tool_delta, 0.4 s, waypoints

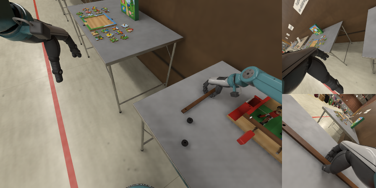R 375 539 446, 0 100 0, -56 1 83, 20, tips 15 29 125, 21 64 126, 4 64 126. L -214 236 305, 0 100 -3, -8 -3 -100, 96, tips 15 12 123, 21 -106 124, 4 -106 125. Base. Camera 555, 0 77 63, 100 0 0

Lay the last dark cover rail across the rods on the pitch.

R500500501500500500480t500508499i500494500m500495500 L500500500 B500500500
